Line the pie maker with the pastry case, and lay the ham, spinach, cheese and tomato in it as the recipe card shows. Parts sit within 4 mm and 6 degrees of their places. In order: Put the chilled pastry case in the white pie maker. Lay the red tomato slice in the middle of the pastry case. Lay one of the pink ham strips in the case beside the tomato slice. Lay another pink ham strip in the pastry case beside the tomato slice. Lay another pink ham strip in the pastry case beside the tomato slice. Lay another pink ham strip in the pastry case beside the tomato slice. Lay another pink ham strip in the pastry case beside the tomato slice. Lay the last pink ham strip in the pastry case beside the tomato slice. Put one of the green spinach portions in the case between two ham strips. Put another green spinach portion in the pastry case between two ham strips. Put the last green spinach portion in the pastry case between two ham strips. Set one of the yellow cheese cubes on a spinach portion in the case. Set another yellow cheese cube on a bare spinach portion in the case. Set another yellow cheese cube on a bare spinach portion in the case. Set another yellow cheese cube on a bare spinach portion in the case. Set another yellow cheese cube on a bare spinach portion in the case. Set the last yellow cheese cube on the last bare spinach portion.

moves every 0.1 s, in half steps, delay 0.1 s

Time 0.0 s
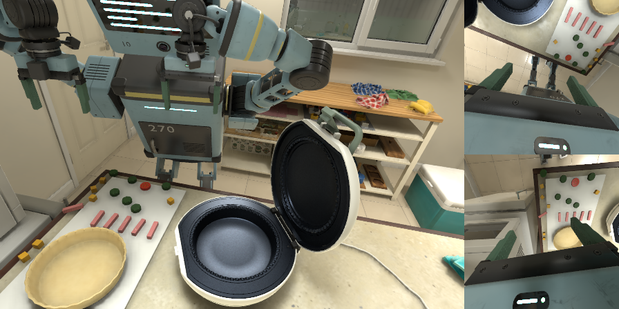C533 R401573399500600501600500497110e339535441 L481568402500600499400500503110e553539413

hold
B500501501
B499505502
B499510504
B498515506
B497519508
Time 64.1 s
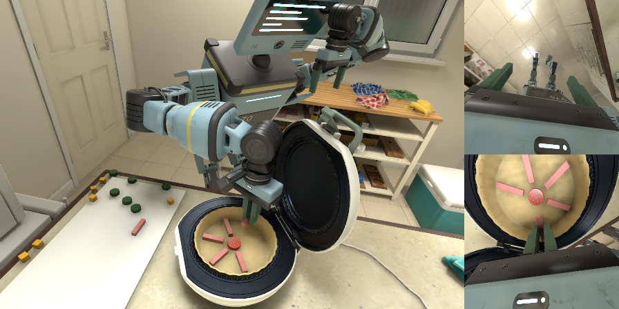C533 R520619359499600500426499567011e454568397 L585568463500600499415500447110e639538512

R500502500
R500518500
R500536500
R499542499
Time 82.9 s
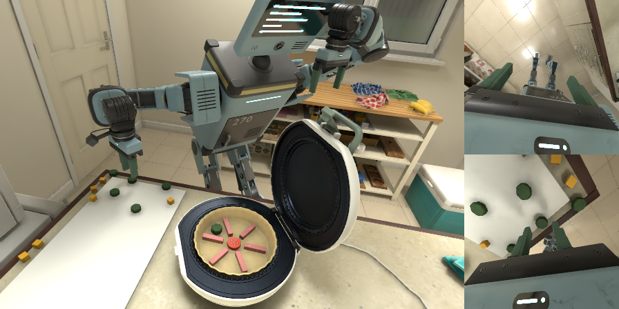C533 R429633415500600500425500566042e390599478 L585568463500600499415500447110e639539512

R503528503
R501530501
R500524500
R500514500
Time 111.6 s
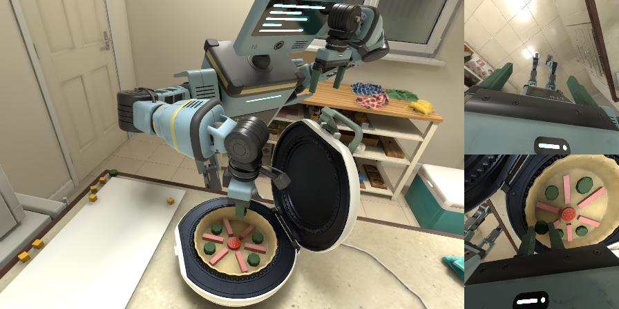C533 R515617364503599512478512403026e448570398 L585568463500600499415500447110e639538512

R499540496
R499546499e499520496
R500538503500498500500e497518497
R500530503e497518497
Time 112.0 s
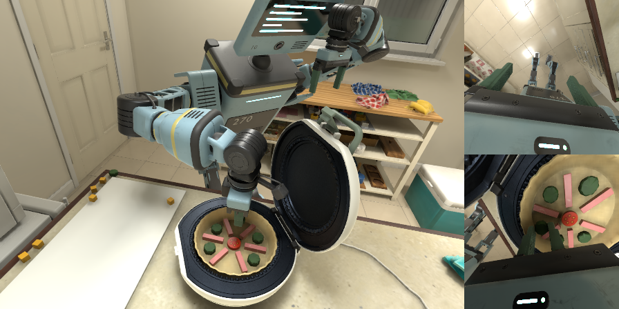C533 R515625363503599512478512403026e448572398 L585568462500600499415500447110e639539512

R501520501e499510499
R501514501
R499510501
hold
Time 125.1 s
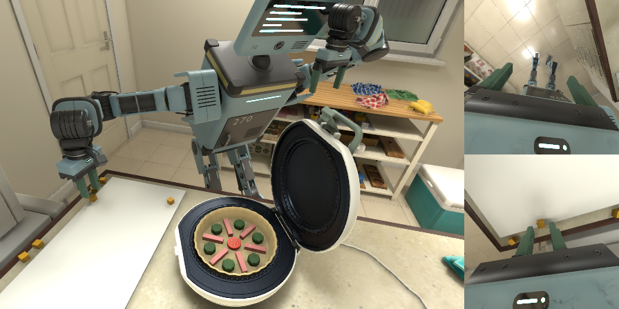C533 R408634391500600499474499404031e391599464 L585568463500600499415500447110e639538512

R500514503
R500530503500502500500
R500530503
R500522500
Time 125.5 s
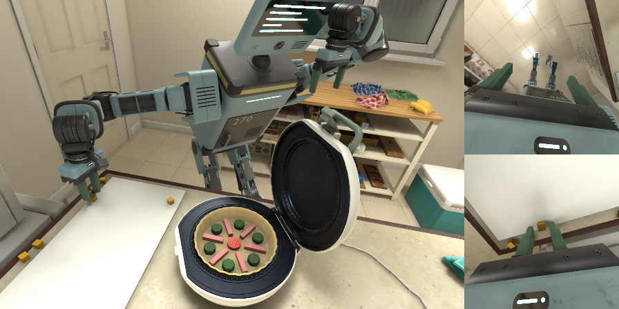C533 R408638392500600500473500404031e391600465 L585568463500600499415500447110e639538512

R500514500
R500508500
hold
hold
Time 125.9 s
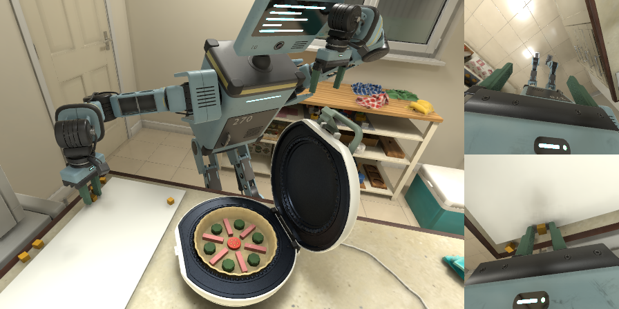C533 R408641392500600499473499404031e391601466 L585568463500600499415500447110e639538512

R500500500500500500483
hold
hold
hold
R500496500
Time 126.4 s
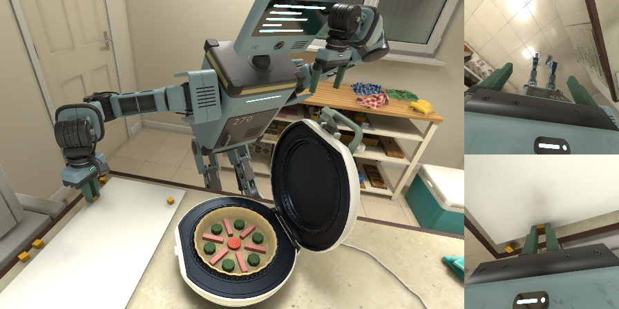C533 R408641392500600499473499404015e391601466 L585568463500600499415500447110e639538512

R503472500
R511446497
R535432487501502499500
R562430477501506499500
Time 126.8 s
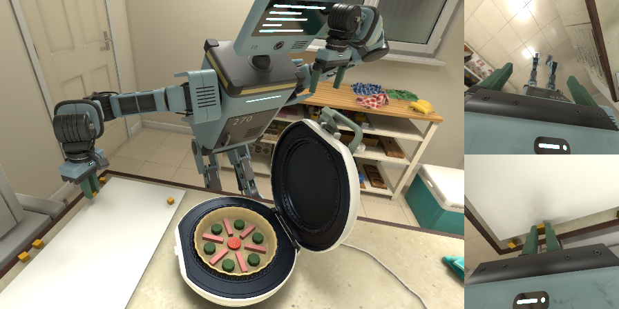C533 R409635392500600499473499404015e391600464 L585568463500600499415500447110e639538512

R583442469501512501500
R596458468501516501500
R601472465500516500500
R604480465500516497500
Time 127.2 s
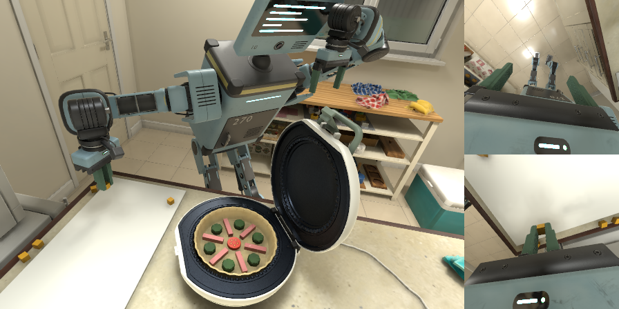C533 R426622386500600500465500406015e394595450 L585568462500600499415500447110e639538512

R606486464500518497500
R604492462500518500500
R604496462500518500500
R607498462500518500500
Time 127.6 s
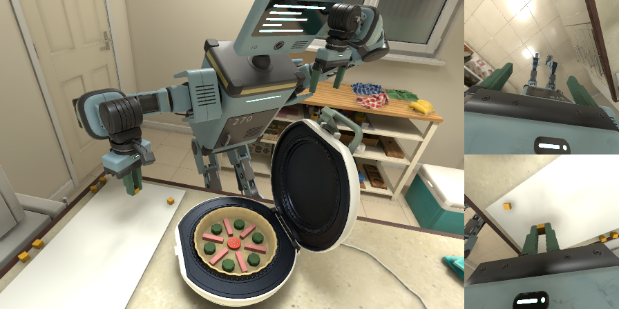C533 R448619378500600500454500411015e401589433 L585568463500600499415500447110e639538512

R606498464499518499500
R606498464500518497500e561474429
R606500464501518499500e571474433
R606502464500518500500e574472438
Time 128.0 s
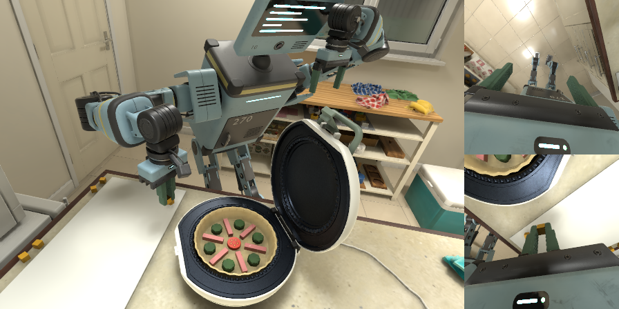C533 R471618370500600500442500419015e413582417 L585568463500600499415500447110e639538512

R603498464499516499500e576472445
R596500465499510499500
R577500472499506499500
R555500481
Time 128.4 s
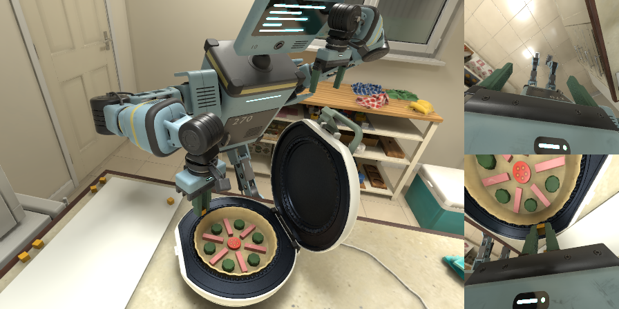C533 R493619362500600500433500426015e431576405 L585568463500600499415500447110e639538512

R527500490
R507500496500500500500
R500500500
hold
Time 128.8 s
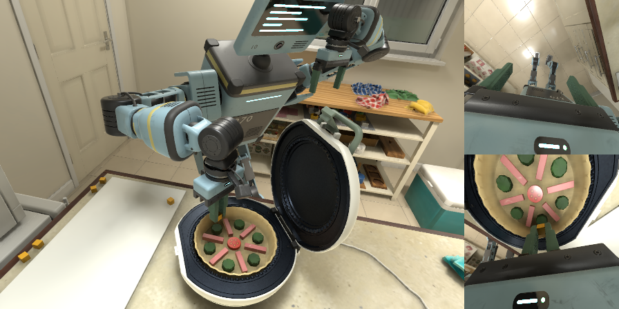C533 R501619359500600500432500427015e437575401 L585568463500600499415500447110e639538512

R499504501
R497518500
R496534501500498500500
R497536503
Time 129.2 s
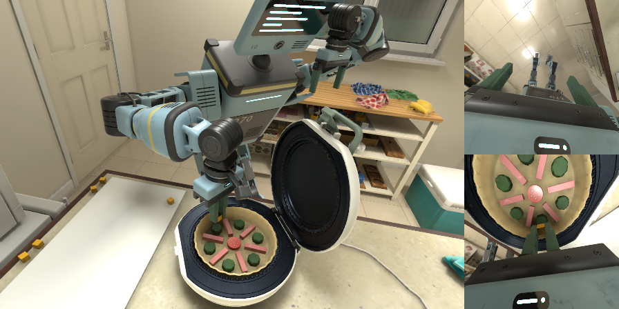C533 R501620360500600500432500427015e437575401 L585568463500600499415500447110e639538512

R500528500
R500520500
R500512500
hold
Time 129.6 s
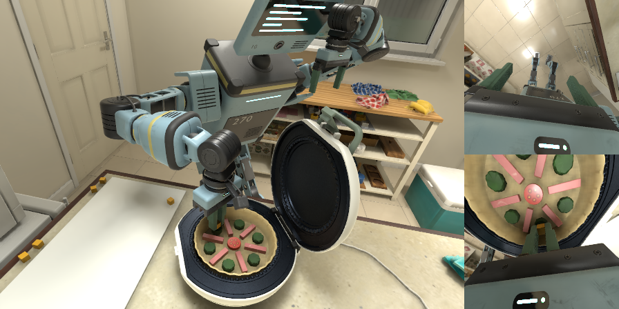C533 R500627360500600500433500426015e436577402 L585568463500600499415500447110e639538512

hold
R500502500500500500511
hold
hold
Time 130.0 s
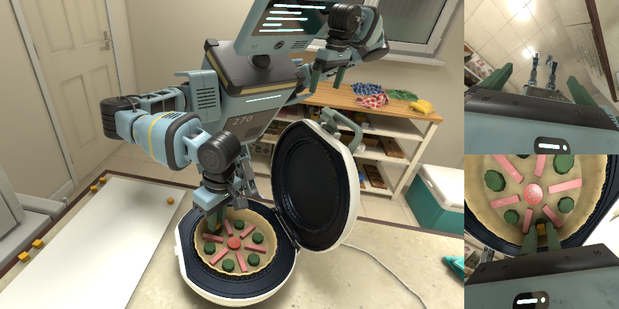C533 R500627360500600500433500426026e436577402 L585568463500600499415500447110e639538512

hold
R496486504
R489460511
R469450529e469496517
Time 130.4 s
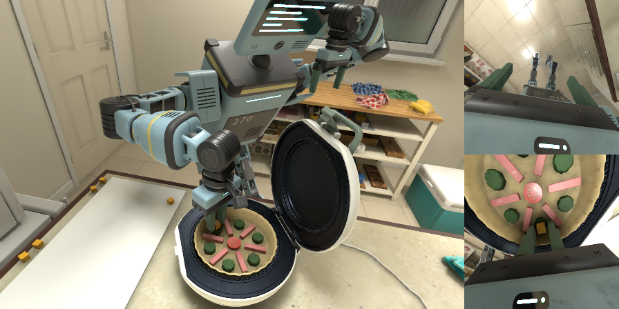C533 R500625360500600500433500426026e436577402 L585568462500600499415500447110e639538512

R443462553500498500500e438510535
R423482570500496500500
R417494576500496500500
R417506579501496501504
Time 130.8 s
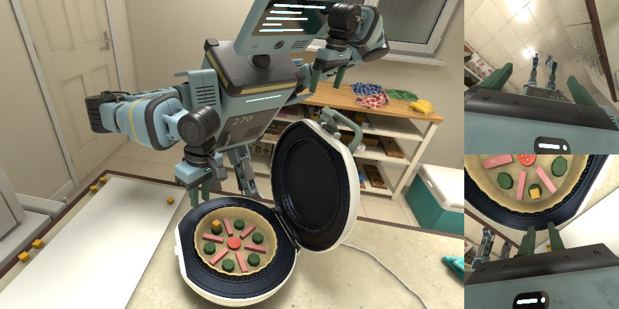C533 R487618372500600499434500425026e424578409 L585568463500600499415500447110e639538512

R419514577501494501500
R424532571501494501500
R434554561501496501500
R452564543500496500500
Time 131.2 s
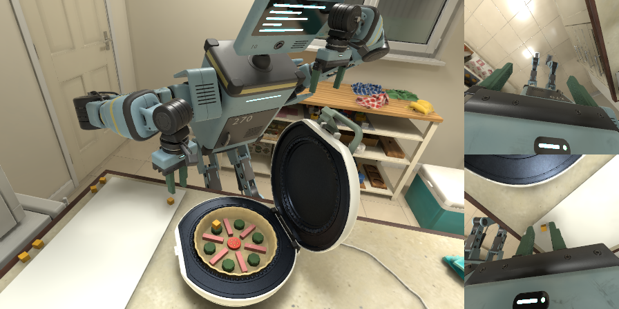C533 R470623388500600499437499422030e407585424 L585568463500600499415500447110e639538512

R475560523
R492542509
R499518501
R500504500
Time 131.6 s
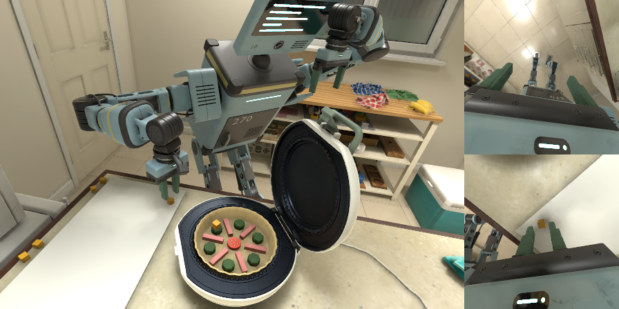C533 R465634393500600499438500422030e401590433 L585568463500600499415500447110e639538512

hold
hold
R499516501
R497530503500502500500
R497532503
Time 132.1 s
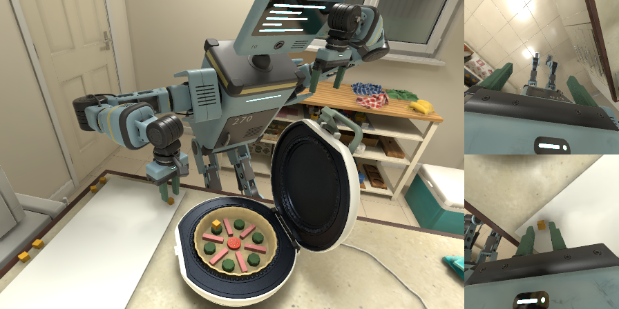C533 R465636393500600499438500422030e400590434 L585568463500600499415500447110e639538512

R500524500
R500514500
R500506500
hold
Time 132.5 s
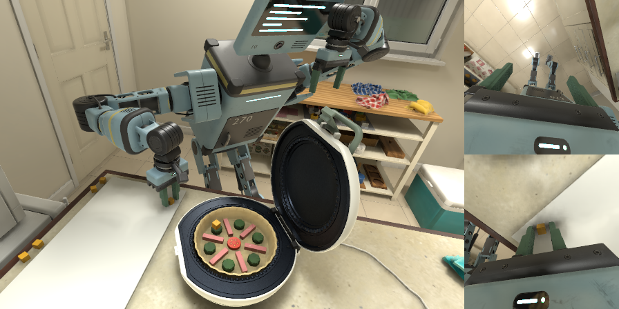C533 R465641393500600499437500422030e400591435 L585568463500600499415500447110e639538512

hold
R500500500501500501484
hold
hold
R500500500500500500497
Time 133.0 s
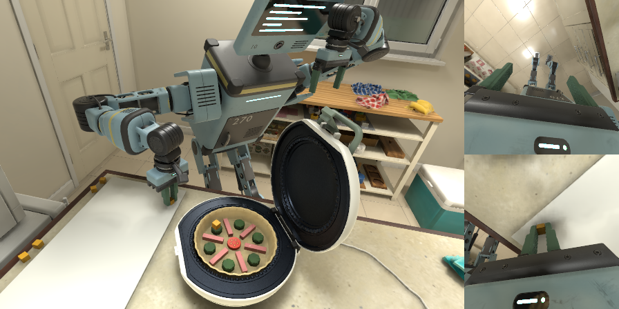C533 R465641393500600500437500422016e400591434 L585568463500600499415500447110e639538512

R500496500
R503474500
R508448497499498499496
R527430484500494500509
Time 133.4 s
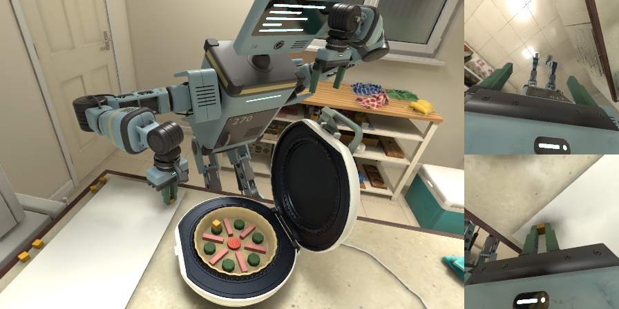C533 R465639393500600500437500422015e400591434 L585568463500600499415500447110e639538512

R546424473500488500500
R569436461500480500500
R582454454500474500500e566458422
R590470448500472500500e576466423
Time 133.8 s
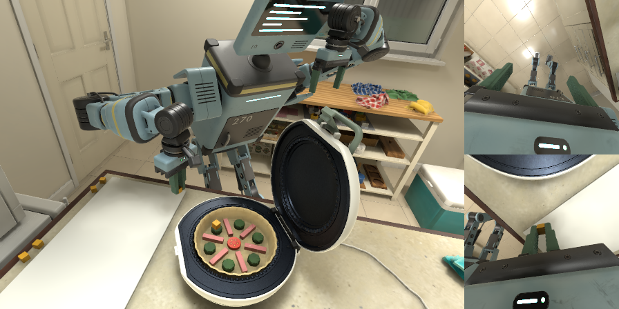C533 R474624388500600500445500417015e408584423 L585568463500600499415500447110e639538512

R591482447500474500500
R593488445500474500500
R594494447499472499500
R593500448499474499500e586480452
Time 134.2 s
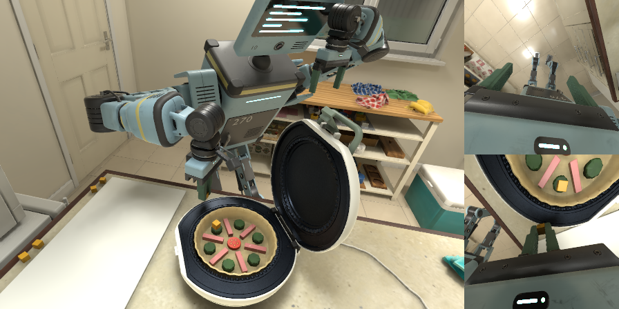C533 R494619376500600500462500407015e425577408 L585568462500600499415500447110e639538512

R584500451499478499500e586488458
R567500460499486499500e568492471
R548502471499494499500e549496481
R524502484
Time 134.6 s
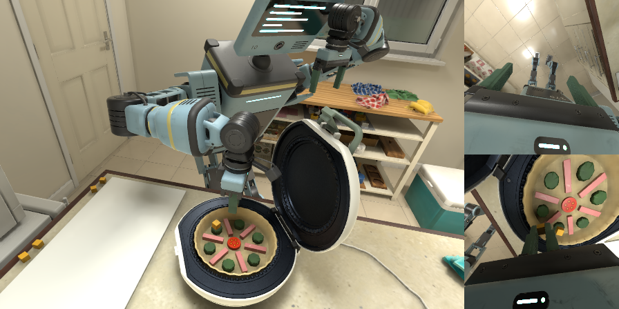C533 R512619366500600500478500402015e443573399 L585568462500600499415500447110e639538512

hold
hold
hold
R499518501
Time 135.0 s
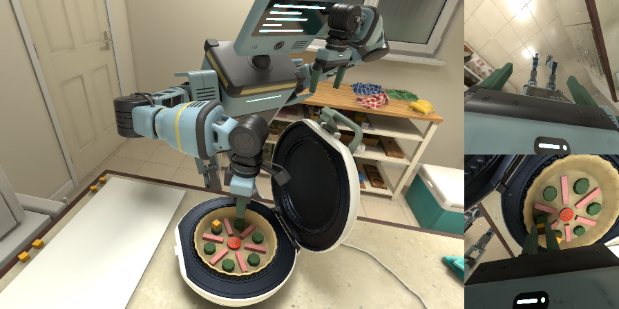C533 R515619364500600500478500402015e446573398 L585568463500600499415500447110e639538512

R499534501
R499538501
R500528500
R500518500
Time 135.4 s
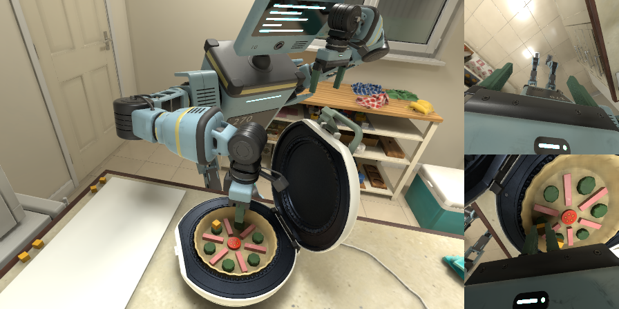C533 R515624364500600500478500402015e446575398 L585568463500600499415500447110e639538512

R500510500
hold
R499502499
hold
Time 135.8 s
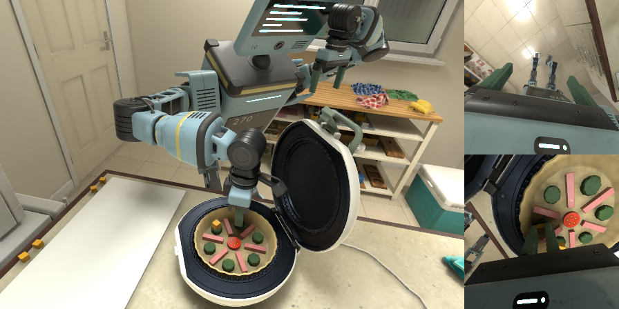C533 R515627364500600500478500402015e446576398 L585568463500600499415500447110e639538512

hold
R500500500500500500511
hold
hold
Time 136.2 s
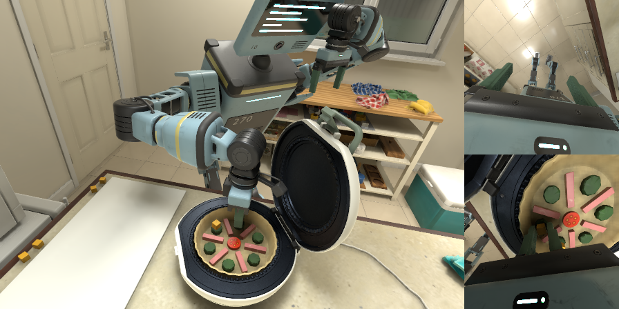C533 R515627364500600500478500402026e445576398 L585568463500600499415500447110e639538512

hold
R499496501
R490474504
R479452510
R448456525e452496520
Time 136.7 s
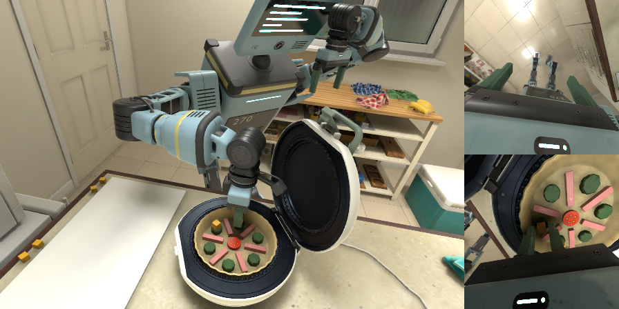C533 R514625364500600500478500402026e445575398 L585568462500600499415500447110e639538512

R417474539500498500500e423512533
R400488545500496500500
R397494545501494501504
R399500546501492501500
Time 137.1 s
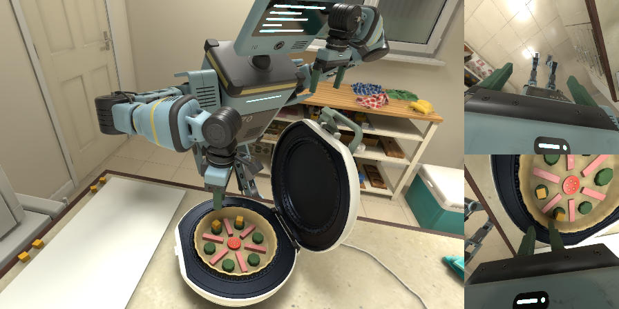C533 R499618372501600499480500402026e430576405 L585568463500600499415500447110e639538512

R399500546501492501500
R397502548500492500500
R397502548500490500500
R397500548501490501500
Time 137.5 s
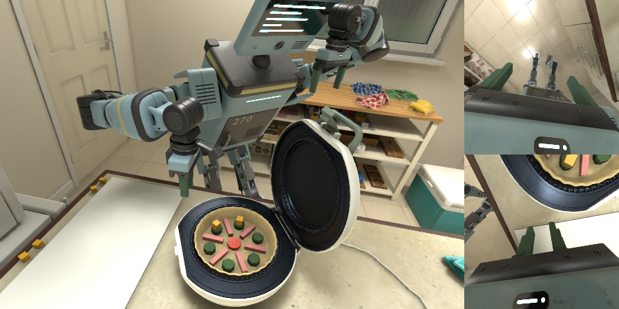C533 R474618383501600499486499401030e408584424 L585568462500600499415500447110e639538512

R399500546501492501500
R397500545501492501500e449540584
R396500546501492501500
R397500548501490501500e461530594
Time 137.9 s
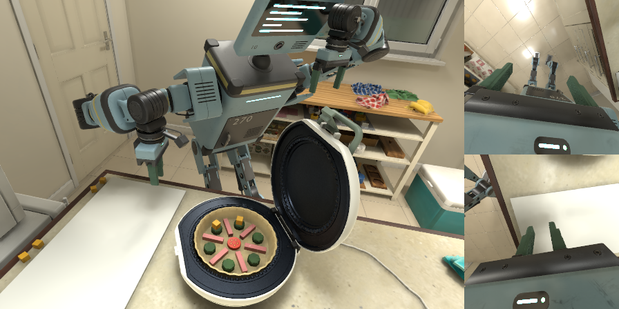C533 R455618392501600500492500400030e399592437 L585568462500600499415500447110e639538512

R399500546500490500500e466512601
R399504546500492503500e470496608 Le499500499
R399506546500492503500e478504605
R399514546501492501500e488500603
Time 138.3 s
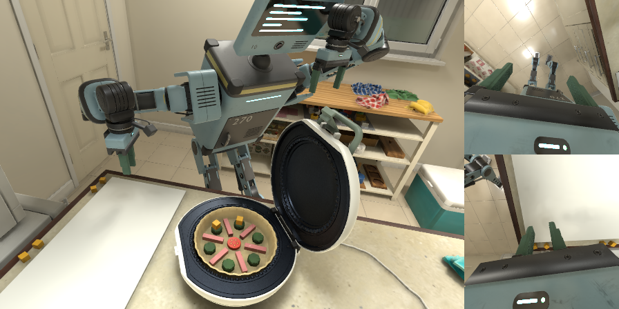C533 R432618402501600500499500400030e391595459 L585568462500600499415500447110e639538512

R401526543500492500500e494498603
R413544538499494501500e501506588
R430558532500496503500e505516572
R456560519501496501500
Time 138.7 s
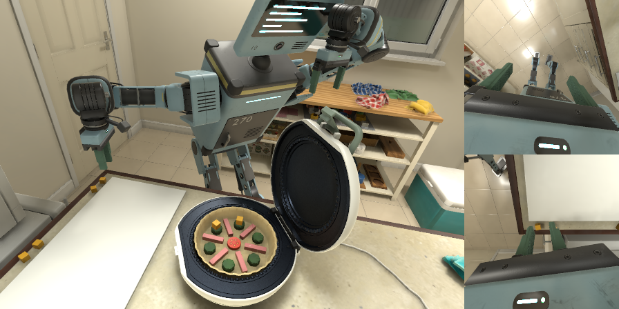C533 R412624412501600500504500400030e390596480 L585568463500600499415500447110e639539512

R479552510
R494528503
hold
R501500499
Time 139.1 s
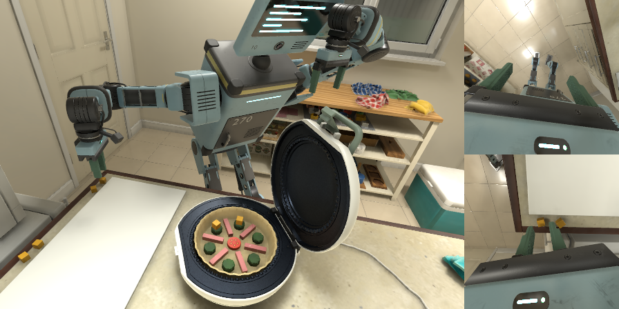C533 R405634414500600500506500400030e391599487 L585568462500600499415500447110e639538512

hold
R500504500
R499516501
R500530503
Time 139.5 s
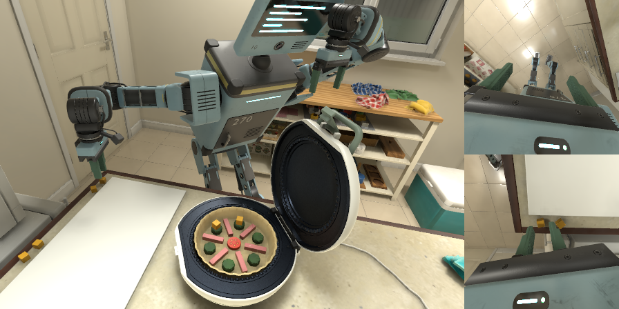C533 R406635414500600500506500400030e391599487 L585568463500600499415500447110e639538512

R500530503
R499522501
R500514500
R500508500
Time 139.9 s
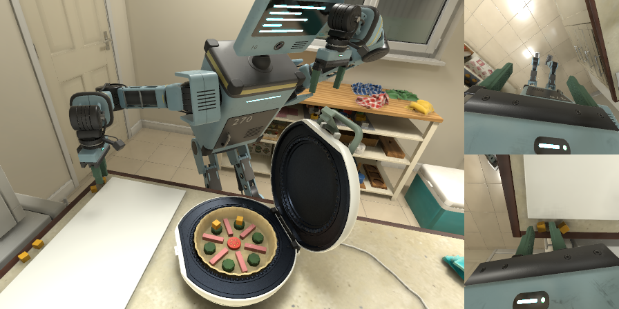C533 R405641415500600500506500400030e391600489 L585568463500600499415500447110e639538512

hold
hold
R500500500500500500484
hold
hold
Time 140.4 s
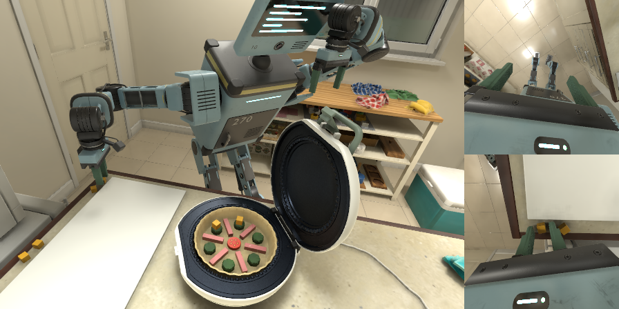C533 R405641415500600500506500400030e391600489 L585568463500600499415500447110e639538512

hold
R500500500500500500497
hold
R501496499500500500496
R503474497500500500509
R507450496
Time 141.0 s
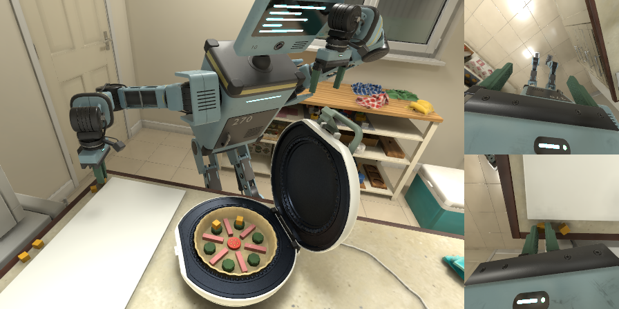C533 R406641415500600500506500400015e391600489 L585568463500600499415500447110e639538512

R522432483500500500490
R544426467500498500509
R563436453500496500500
R574450444500494500500
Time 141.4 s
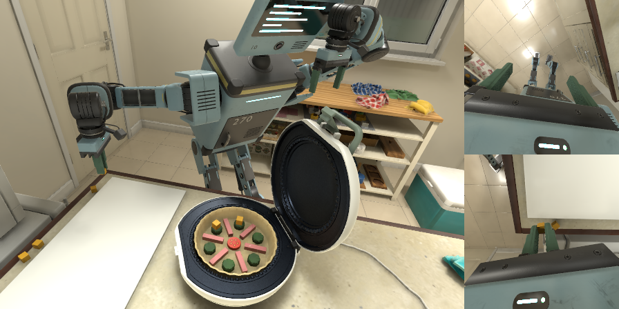C533 R410628411500600500507500400014e390597481 L585568463500600499415500447110e639538512

R560470453
R528490477
hold
R500500503
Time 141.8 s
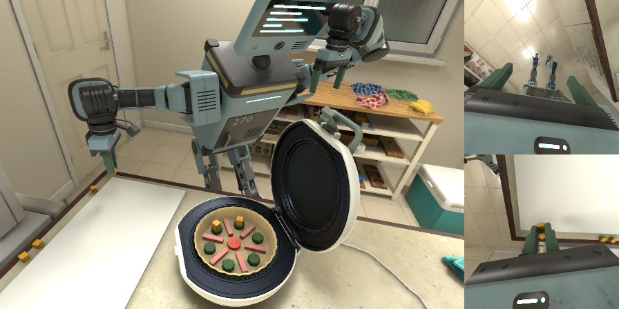C533 R422621402499600500509500400015e390594466 L585568462500600499415500447110e639538512

hold
hold
R514488489
R532478476
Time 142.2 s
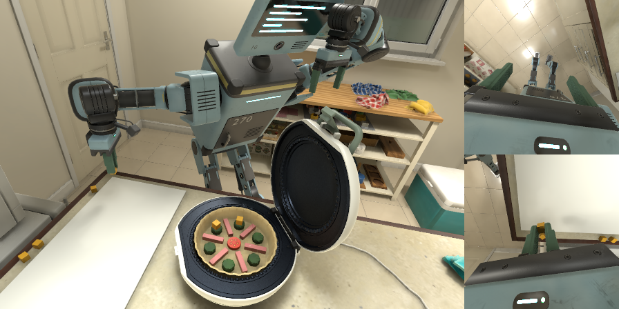C533 R422621402500600500509500400015e390594466 L585568462500600499415500447110e639538512

R558484456500498500500
R577494441500496500500
R588498433500494500500
R590500431500492500500
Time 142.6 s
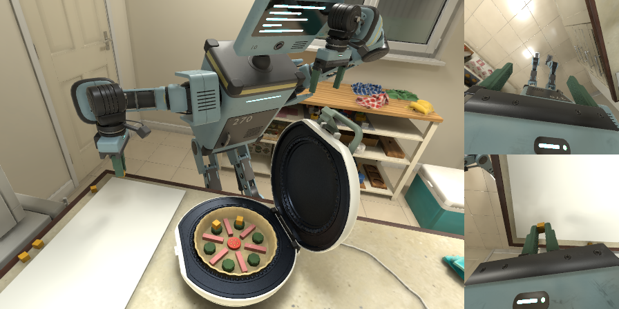C533 R433618394500600500511500401015e393591452 L585568463500600499415500447110e639538512

R590500431500492500500
R588498433500492500500
R590498431499490499500
R590500431499490499500
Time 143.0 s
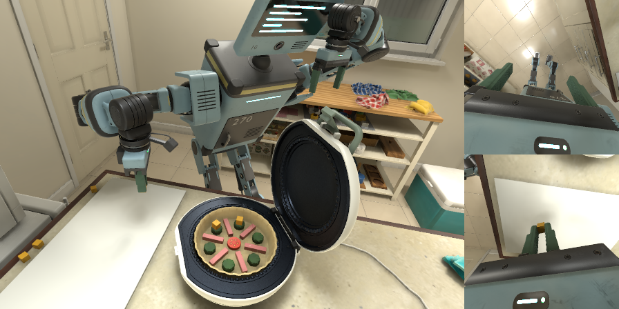C533 R453617379499600500517501401015e402587431 L585568463500600499415500447110e639538512

R588500433499490499500e566470424 Le500500500
R588500433499492499500
R588498433499492499500
R588500433500490500500
